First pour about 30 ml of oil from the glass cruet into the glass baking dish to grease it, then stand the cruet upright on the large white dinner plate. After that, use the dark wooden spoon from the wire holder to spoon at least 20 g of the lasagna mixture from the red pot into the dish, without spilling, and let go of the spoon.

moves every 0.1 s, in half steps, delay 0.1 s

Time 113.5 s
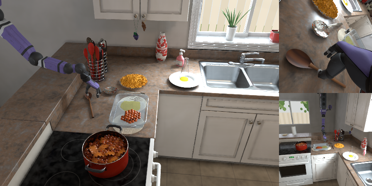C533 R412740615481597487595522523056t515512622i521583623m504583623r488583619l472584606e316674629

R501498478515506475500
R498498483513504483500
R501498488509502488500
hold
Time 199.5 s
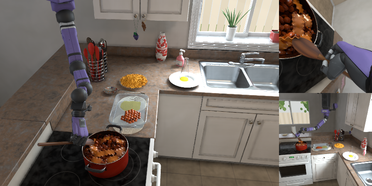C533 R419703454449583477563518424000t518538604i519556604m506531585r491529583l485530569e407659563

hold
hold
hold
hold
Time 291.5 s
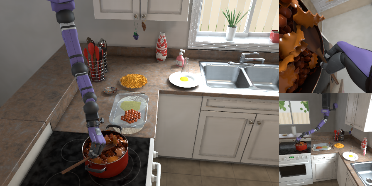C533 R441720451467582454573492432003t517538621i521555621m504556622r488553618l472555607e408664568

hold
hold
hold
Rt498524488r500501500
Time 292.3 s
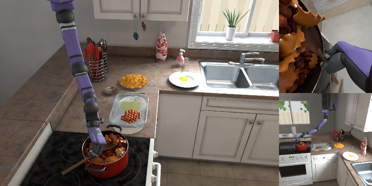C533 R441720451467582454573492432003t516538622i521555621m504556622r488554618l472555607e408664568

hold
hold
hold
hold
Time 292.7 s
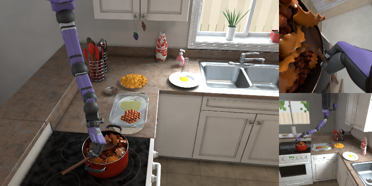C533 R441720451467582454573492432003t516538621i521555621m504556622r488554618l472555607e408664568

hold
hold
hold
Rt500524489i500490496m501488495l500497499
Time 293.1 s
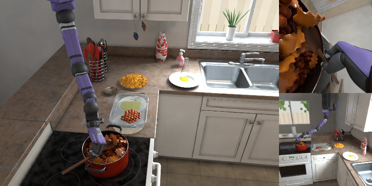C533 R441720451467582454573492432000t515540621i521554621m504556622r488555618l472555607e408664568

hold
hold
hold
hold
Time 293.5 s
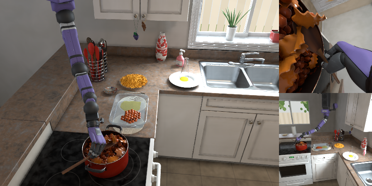C533 R441720451467582454573492432000t514540621i522552620m504555623r488555618l472552606e408664568

hold
hold
hold
Ri499492497r500497499
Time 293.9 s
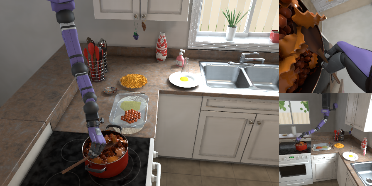C533 R441720451467582454573492432000t514540621i522552620m504554622r488556618l472552606e408664568

hold
hold
hold
hold
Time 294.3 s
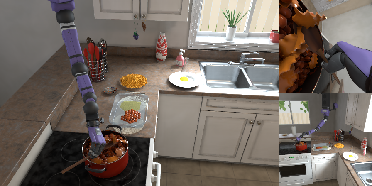C533 R441720451467582454573492432000t514540621i522552620m504554622r488556618l472552606e408664568

hold
Rt502523489
Rt503523489i499491496m501491496r501495498l500499500
Rt505517491i499492497m501496499r500502501
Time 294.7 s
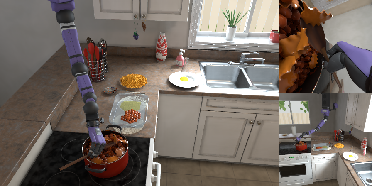C533 R441720451467582454573492432000t513545619i522552620m504551621r488554618l472552606e408664568

Rt505513495i498494498m501497500l502504501
Rl501500500
Rt504513494m500496498l501500500
Ri500494498l500501500
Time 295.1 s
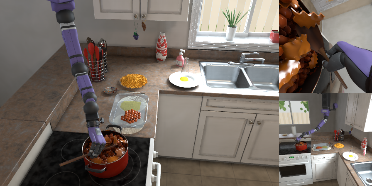C533 R441720451467582454573492432000t514546620i520554621m505552623r488556618l473554607e408664568

Rt504514493i500493498m500495498l500501500
hold
Rt504514493l500504501
Rl500505501
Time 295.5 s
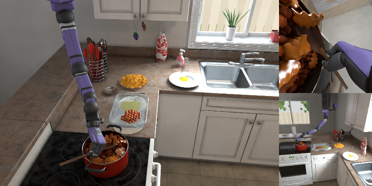C533 R441720451467582454573492432000t514546620i521554621m504551622r488556618l473554607e408664568

Rt504515493l500503501
hold
Rl500498500
hold
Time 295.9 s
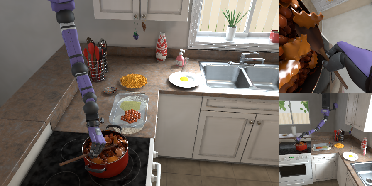C533 R441720451467582454573492432000t514546620i521554621m504551623r488556618l473558608e408664568

hold
hold
hold
hold
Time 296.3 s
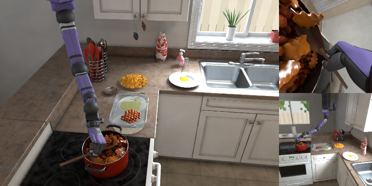C533 R441720451467582454573492432000t514546620i521554621m504551623r488556618l473557607e408664568

hold
Rt503515493
Rt503515492
hold
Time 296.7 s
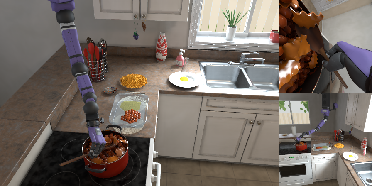C533 R441720451467582454573492432000t514546620i521554621m504551623r488556618l473557607e408664568

hold
hold
hold
Rt503515492i500494498
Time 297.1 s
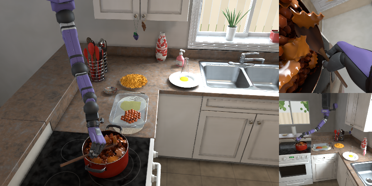C533 R441720451467582454573492432000t514546620i521554621m504551623r488556618l473557607e408664568

hold
hold
hold
hold
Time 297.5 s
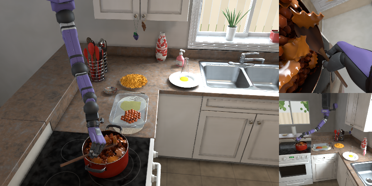C533 R441720451467582454573492432000t514546620i521554621m504551623r488556618l473557607e408664568

Rt503516492
hold
hold
hold
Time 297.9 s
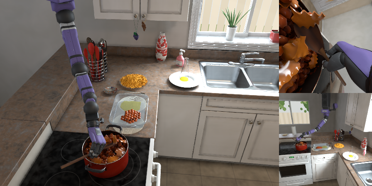C533 R441720451467582454573492432000t514546620i521554621m504551623r488556619l473557607e408664568

hold
hold
hold
hold
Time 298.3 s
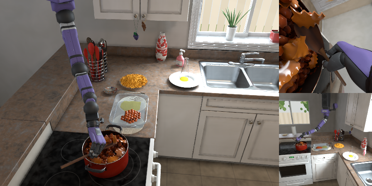C533 R441720451467582454573492432000t514546620i521554621m504551623r488556619l473557607e408664568

hold
hold
hold
hold
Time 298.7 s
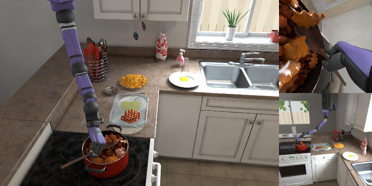C533 R441720451467582454573492432000t514546620i521554621m504551623r488556619l473557607e408664568

hold
Rt502516492
hold
hold
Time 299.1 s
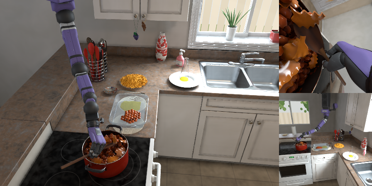C533 R441720451467582454573492432000t514547620i521554621m504551623r488556619l473557607e408664568

hold
hold
hold
hold
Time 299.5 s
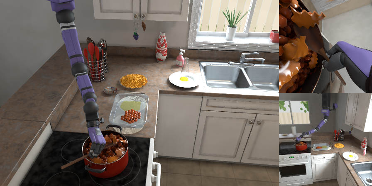C533 R441720451467582454573492432000t514547620i521554621m504551623r488556619l473557607e408664568

hold
hold
hold
hold
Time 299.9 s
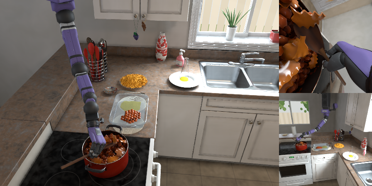C533 R441720451467582454573492432000t514547620i521554621m504551623r488556619l473557607e408664568

hold
hold
hold
R500502500t501508496i500497499m500497499
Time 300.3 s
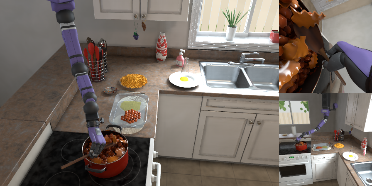C533 R441720451467582454573492432000t514547620i521554621m504551623r488556619l473557607e408664568

R500504500t500499500i500499500m500499500
R500506498t500498500i500501500m500502500r500502500l500502500
R500506498t500498500i500503501m500503500r500503500l500503500
R500504500t500498500i500504501m500505500r500505500l500505500
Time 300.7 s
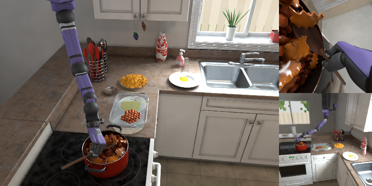C533 R441721451467582454573492432000t514544621i521554621m504552623r488557619l473557607e408664568

R500506502t500492500i500507501m500511501r500508500l500508500
R500506500t501486501i500509502m500511500r500510500l500507500
R500506500t501485501r500507501l500505500
R500504500t501491501m500504499r500501501l500504500
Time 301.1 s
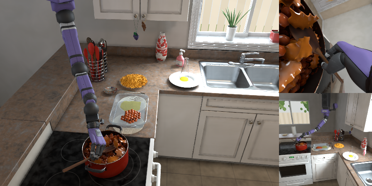C533 R441722451467582454573492432011t514536621i522562623m504563624r488565619l473565608e408664568

R500506502t500498501l499504500
hold
hold
Rt500501500l500501500
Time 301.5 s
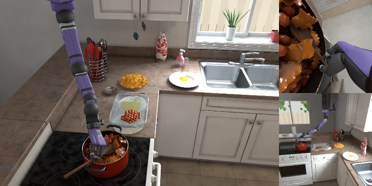C533 R441723451467582454573492432023t515528622i522566623m504566623r488567620l472570608e408664568

hold
hold
hold
hold
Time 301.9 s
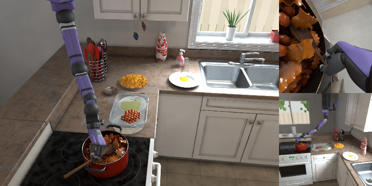C533 R441723451467582454573492432022t515529622i522566623m504566623r488566620l472570608e408664568

hold
hold
hold
hold
